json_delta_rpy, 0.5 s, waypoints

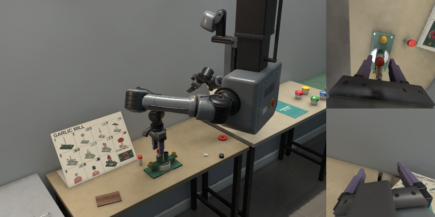R 514 -337 1140, 71 -40 -58, -3 -84 54, 94. L 420 176 957, 0 1 -100, 95 -31 0, 47. Base. Camera -520 1369 1919, 54 -72 -43, -81 -58 -4

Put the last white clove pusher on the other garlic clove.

{"left": {"position": {"x": -0.1, "y": -0.1, "z": 23.2}}, "base": {"forward": 0.0, "left": -0.1, "turn_left": 0.0}}
